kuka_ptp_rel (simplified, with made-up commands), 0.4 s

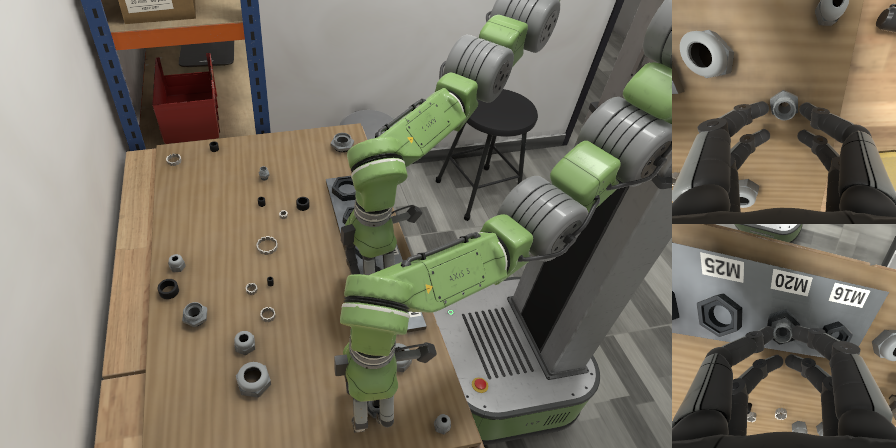R joints -41 40 29 24 143 113 81, 526 189 55, 1 1 -100, -22 98 0, 16, tips 18 -17 146, 18 15 146, -18 9 144, -18 -9 144. L joints 24 31 23 49 46 -128 -71, 582 424 45, 0 0 -100, 5 100 0, 34, tips 18 25 147, 18 -25 147, -18 -25 146, -18 25 147. Torso joints 767. Base. Camera 707 789 832, -14 -68 -72, -98 19 1

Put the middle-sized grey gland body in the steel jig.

R: PTP_REL {A1 0.08, A2 -0.30, A3 0.22, A4 0.14, A5 -0.04, A6 0.09, A7 -0.12}
R: GRIP(1.7)
R: SET_thumb({thumb_x 0.6, thumb_y -3.5, thumb_z 1.1})
R: SET_index({index_x 0.0, index_y 5.5, index_z 2.2})
L: PTP_REL {A1 0.09, A2 -0.02, A3 -0.12, A4 0.02, A5 -0.14, A6 0.21, A7 -0.23}
L: GRIP(21.6)
L: SET_thumb({thumb_x 0.0, thumb_y -8.0, thumb_z 0.0})
L: SET_index({index_x 0.0, index_y 9.0, index_z 0.6})
L: SET_middle({middle_x 0.0, middle_y 8.1, middle_z 0.2})
L: SET_ring({ring_x 0.0, ring_y -8.5, ring_z 0.6})
